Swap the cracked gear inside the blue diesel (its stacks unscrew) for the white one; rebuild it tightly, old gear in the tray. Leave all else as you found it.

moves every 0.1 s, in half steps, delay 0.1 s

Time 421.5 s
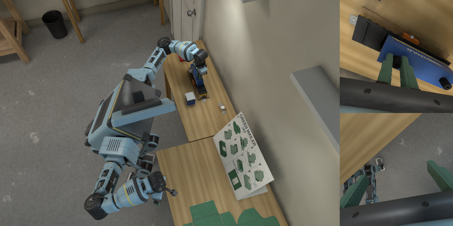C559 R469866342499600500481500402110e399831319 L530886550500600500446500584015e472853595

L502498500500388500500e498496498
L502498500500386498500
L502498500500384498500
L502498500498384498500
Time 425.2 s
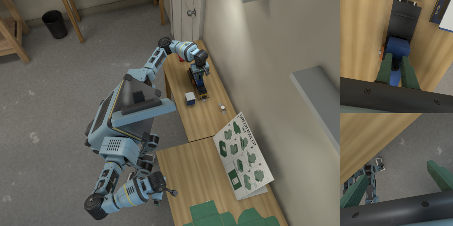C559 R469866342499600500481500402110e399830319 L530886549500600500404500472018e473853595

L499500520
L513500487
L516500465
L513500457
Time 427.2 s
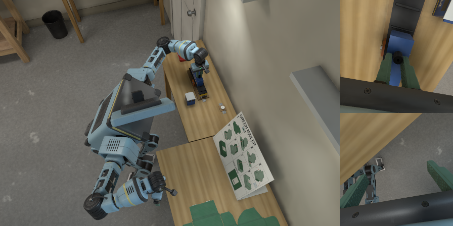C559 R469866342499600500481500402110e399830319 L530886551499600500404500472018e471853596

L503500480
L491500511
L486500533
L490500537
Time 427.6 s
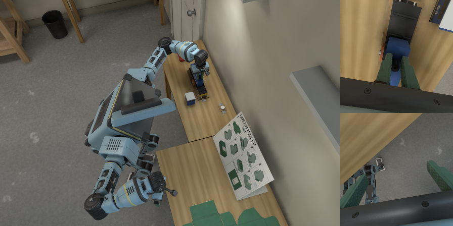C559 R469866342499600500481500402110e399830318 L530886549500600500404500472017e473852595

L497500518
L505500490
L507500480
L503500488
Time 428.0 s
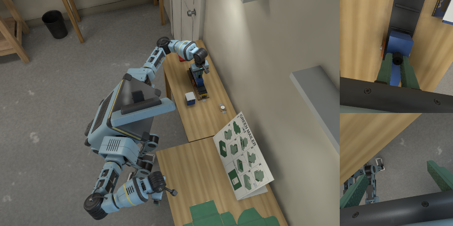C559 R469866342499600500481500402110e399830319 L530886551500600500404500472017e471853596

hold
L500500500
hold
L498500498
L494500498
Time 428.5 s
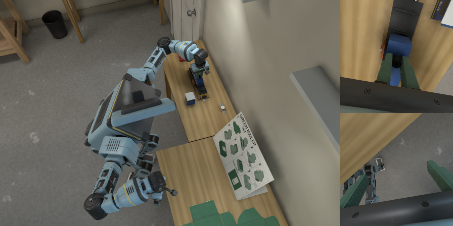C559 R469866342499600500481500402110e399830319 L530886550500600500404500472017e472853595

L495500510
L494500524
L501500516
L511500489
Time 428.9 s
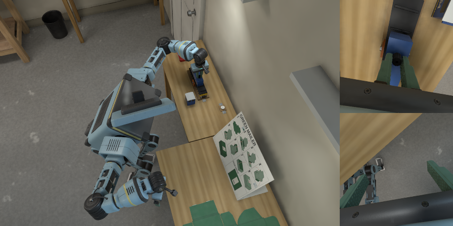C559 R469866342499600500481500402110e399830318 L529886552500600500404500472017e470853596

L514500467
L513500459
L503500480
L489500513
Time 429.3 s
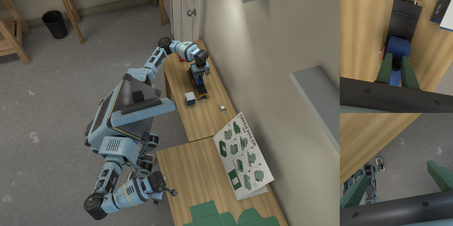C559 R469866342499600500481500402110e399830318 L531886547500600500404500472017e474853594

L484500535
L489500543
L499500520
L513500487
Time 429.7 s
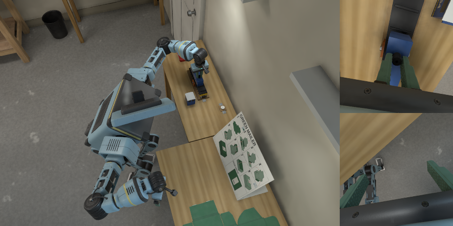C559 R469866342499600500481500402110e399830319 L529886552500600500404500472017e470853596

Re500500502 L516500465e527488486
L513500457
L503500480
L489500513
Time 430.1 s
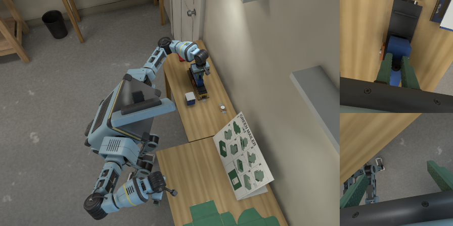C559 R469866342499600500481500402110e399830319 L531886547500600500404500472017e474852594

L484500535
L489500541
L499500520
L513500487
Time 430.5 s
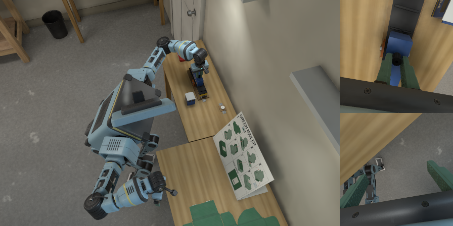C559 R469866342499600500481500402110e399830319 L529886552500600500404500472017e470853596

L516500467
L512500463
L503500484
L495500512
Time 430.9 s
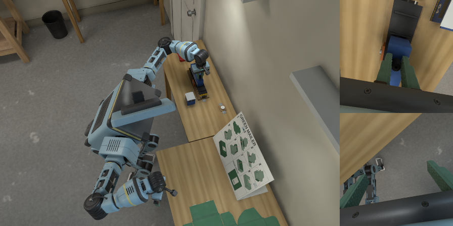C559 R469866342499600500481500402110e399830319 L531886548500600500404500472017e474852594

L493500520
L497500510
hold
hold
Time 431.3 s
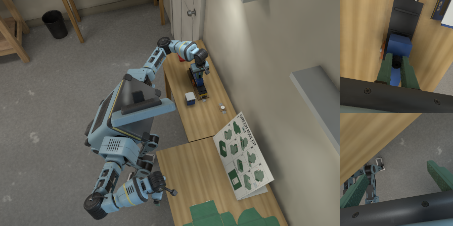C559 R469866342499600500481500402110e399830319 L530886550500600500404500472017e472853595

L500500500500500500483
hold
hold
hold
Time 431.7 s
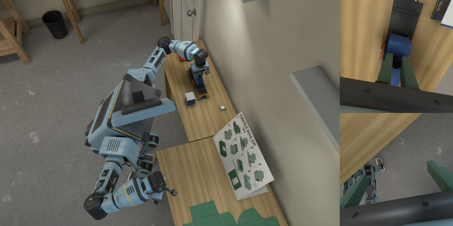C559 R469866342499600500481500402110e399830319 L530886550500600500404500472015e472853595

hold
L500498500500466500500
L500496500500420500500
L500494500500392500500
L500494500498386500500
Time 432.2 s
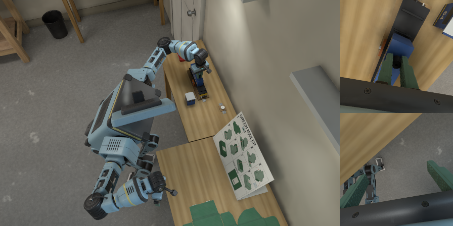C559 R469866342499600500481500402110e399830319 L530885550500600500415500447015e472853595

Re500500500 L502496500498410498500e498492500
L500498500500454500500
hold
hold
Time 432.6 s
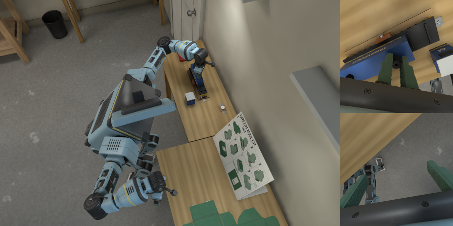C559 R469866342499600500481500402110e399830319 L530884550500600500462500407015e472852595

L502476498500512500500
L501458492500524500500
L506468472500542500500
L513494449500556500500
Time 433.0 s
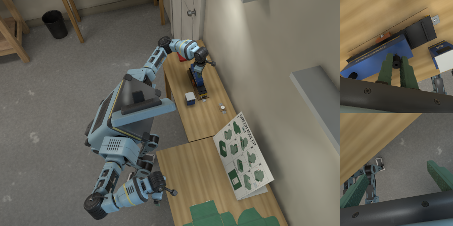C559 R469866342499600500481500402110e399830319 L530880549500600500455500411015e474851594

L521526424502562500500
L526552406500564500500
L529564398500564500500
L529564398500564498500e567504450
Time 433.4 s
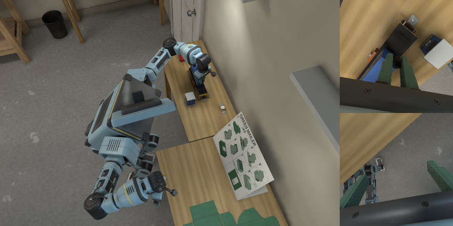C559 R469866342499600500481500402110e399830319 L534884534499600500421500439015e484850588

L527564396500564500500e566504442
L526566402500560500500e562512440
L519576425498546500500e545526455
L513580453498528498500e526528472
